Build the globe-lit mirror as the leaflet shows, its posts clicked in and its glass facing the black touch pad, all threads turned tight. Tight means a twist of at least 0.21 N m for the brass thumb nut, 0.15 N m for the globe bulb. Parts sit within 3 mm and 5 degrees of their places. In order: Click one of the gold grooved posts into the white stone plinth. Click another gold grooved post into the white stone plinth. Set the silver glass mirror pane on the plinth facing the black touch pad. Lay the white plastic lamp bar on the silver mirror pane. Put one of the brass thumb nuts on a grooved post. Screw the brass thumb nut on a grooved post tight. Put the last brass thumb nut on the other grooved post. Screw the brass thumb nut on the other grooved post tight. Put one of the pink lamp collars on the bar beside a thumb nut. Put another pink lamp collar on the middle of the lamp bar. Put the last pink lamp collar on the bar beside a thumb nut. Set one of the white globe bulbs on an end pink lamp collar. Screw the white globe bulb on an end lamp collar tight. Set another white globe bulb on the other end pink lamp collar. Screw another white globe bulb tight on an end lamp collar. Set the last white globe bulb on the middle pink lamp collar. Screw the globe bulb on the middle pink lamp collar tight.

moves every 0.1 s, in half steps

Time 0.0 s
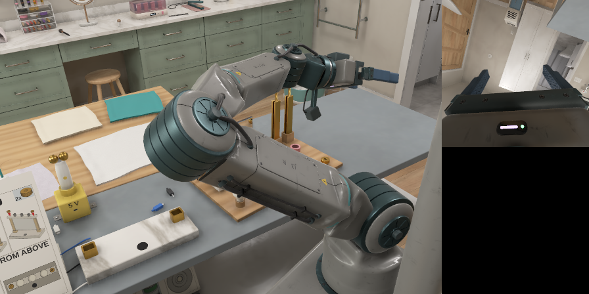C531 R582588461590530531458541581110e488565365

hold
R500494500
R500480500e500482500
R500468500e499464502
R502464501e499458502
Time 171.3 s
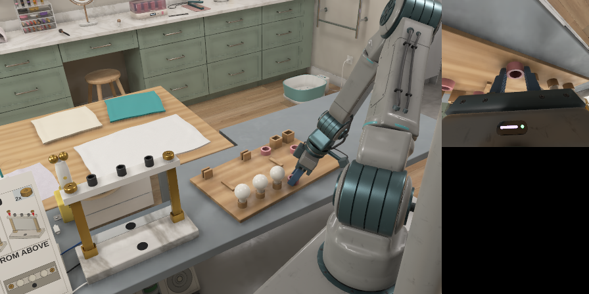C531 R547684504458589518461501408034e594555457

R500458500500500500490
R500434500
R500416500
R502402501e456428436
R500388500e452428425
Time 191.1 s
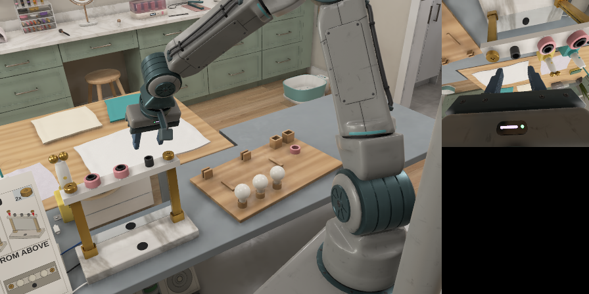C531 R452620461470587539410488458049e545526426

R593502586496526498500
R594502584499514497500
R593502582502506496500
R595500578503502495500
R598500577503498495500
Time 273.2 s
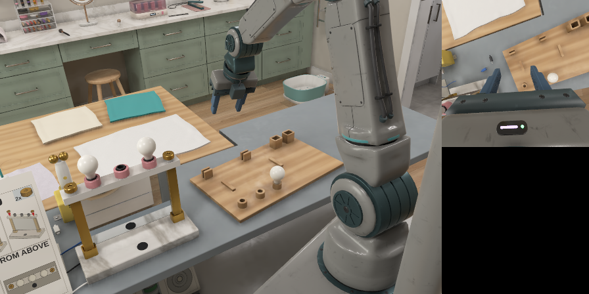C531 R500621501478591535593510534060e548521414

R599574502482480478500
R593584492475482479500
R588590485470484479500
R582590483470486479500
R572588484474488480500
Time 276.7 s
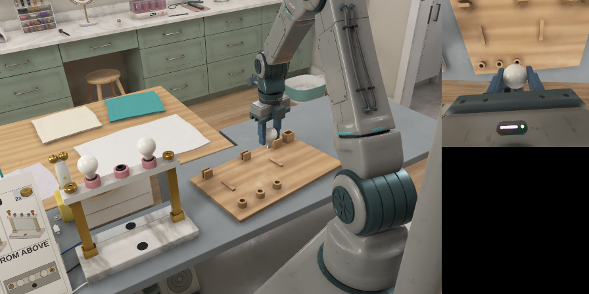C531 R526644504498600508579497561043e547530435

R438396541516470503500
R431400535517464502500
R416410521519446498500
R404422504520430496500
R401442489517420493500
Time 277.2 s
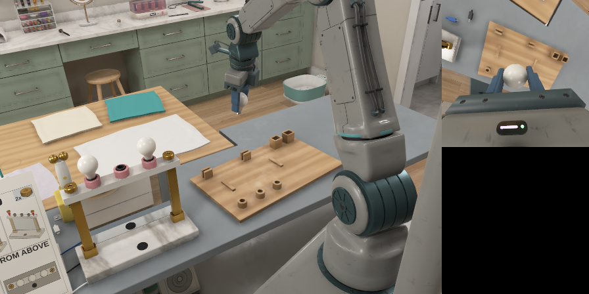C531 R505620509491597522541483590043e546526426

R401458480516416490500
R404472473514414489500
R405478467515414487500
R408486461513414487500
R409492459513412487500
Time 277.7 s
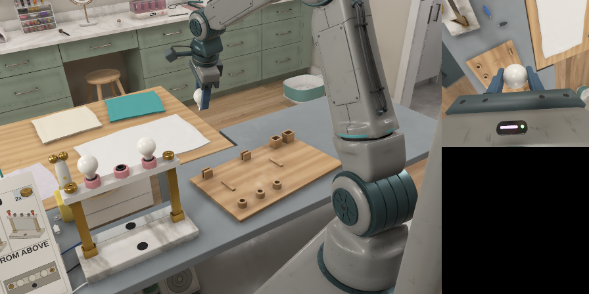C531 R479613501484595525462471588043e543526424

R412498457512412486500
R413498455512414486500
R413498450512414486500
R414500449512414484500
R416498445511414483500
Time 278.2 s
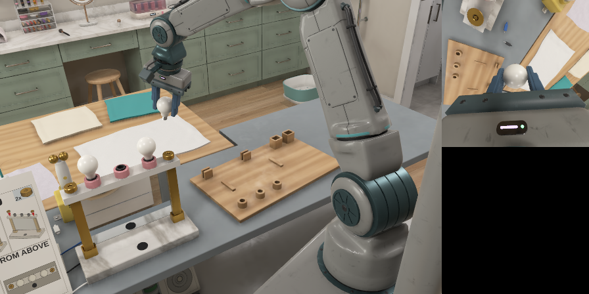C531 R455613488480596521408474528043e537529428

R416496441508414484500
R419494433506414483500
R423492422505414480500
R437486406500426478500e458524513
R456482391494440477500
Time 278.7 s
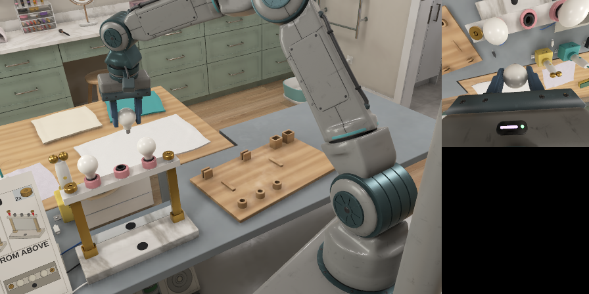C531 R436611466486599510410492456043e527535433

R480480387489460477500
R499486394486478478500
R503508430490490484500
R502528470495496491500
R502526492
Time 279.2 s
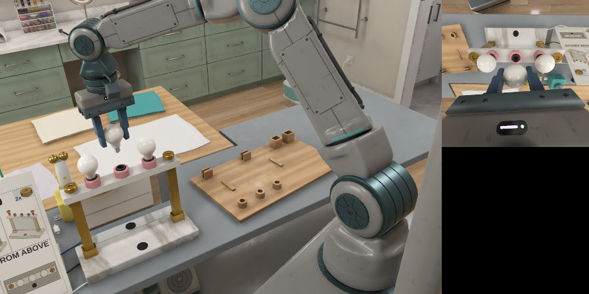C531 R434612447499600501418500443043e520537431

hold
hold
hold
R499518502
R500536500497500501500
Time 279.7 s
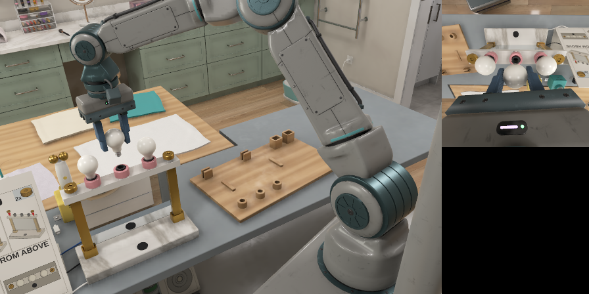C531 R434615447499600501418500443043e520538431

R501540498
R500532500
R500518500
hold
hold
hold
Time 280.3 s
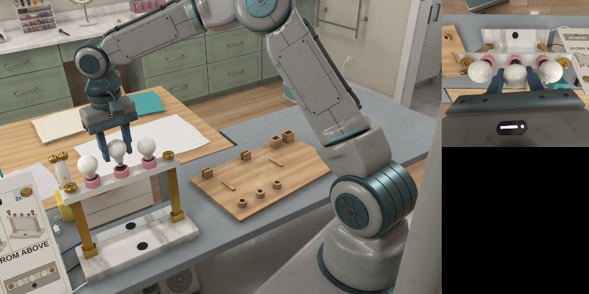C531 R434621447499600500418499443043e519539433

R500502500
R500506500
R501510498
R501512498
R500512500
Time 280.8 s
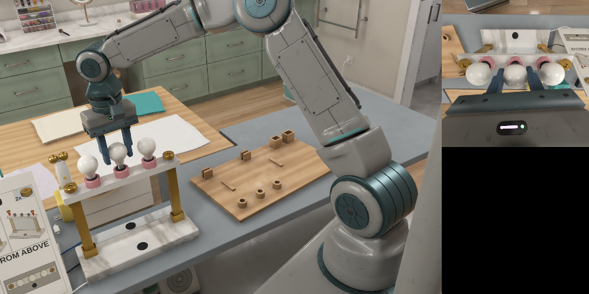C531 R434623447499600500418499443043e518540433

R500508500
R500500500
hold
hold
hold
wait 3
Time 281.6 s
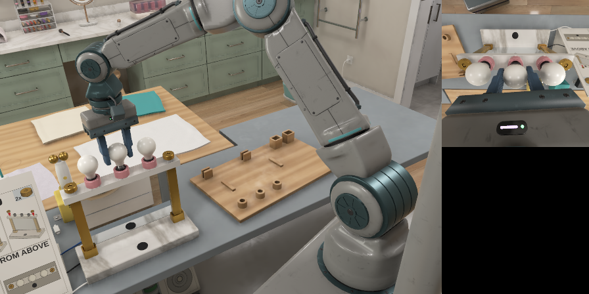C531 R434623447499600500418499443043e518540434

R501502498500544500500
R501506498500592500500
R500506500500610500500
R500508500500612500500
R499508502500612500500
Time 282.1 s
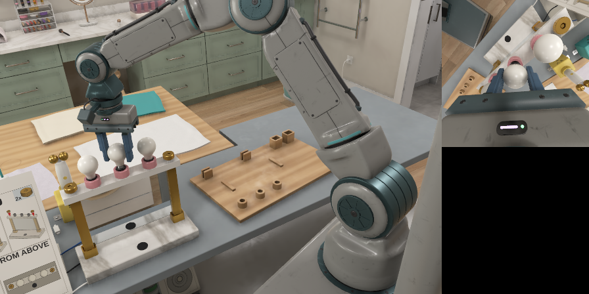C531 R434623447499600500403499523043e517538428

R502508501500612500500
R502508501498612499500
R502508501498612499500
R502508501501612498500
R502508501501612498500
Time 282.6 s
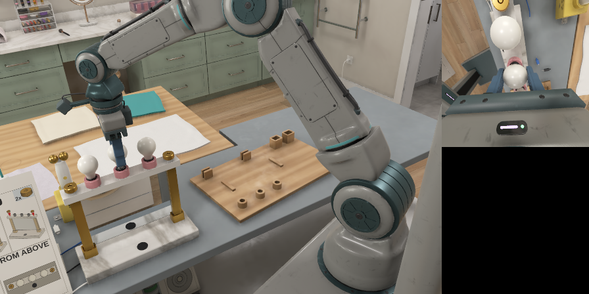C531 R434623447499600500470499595043e514536421

R502508501498612499500
R502508501498612499500
R502508501501612498500
R502506501501612498500
R502506501500612500500
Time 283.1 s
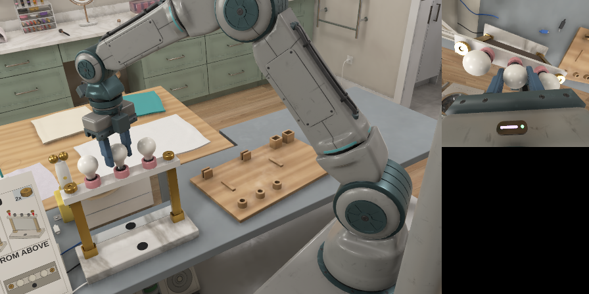C531 R434623447499600500567501575043e511535415

R502506501500612500500
R502506501500612500500
R502506501498612499500
R502506501499614497500
R502506501501614498500
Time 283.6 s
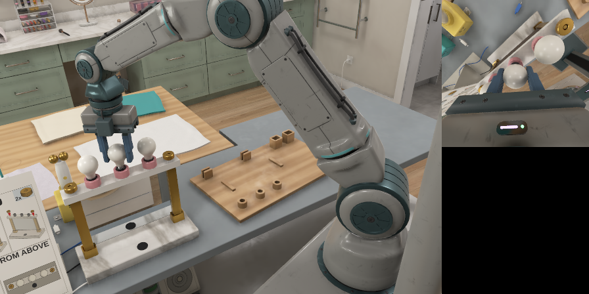C531 R434624447499600500598501480043e509535409

R502506501501612498500
R502506501500612500500
R504506502500612500500
R504506502501604498500
R504506502499566497500
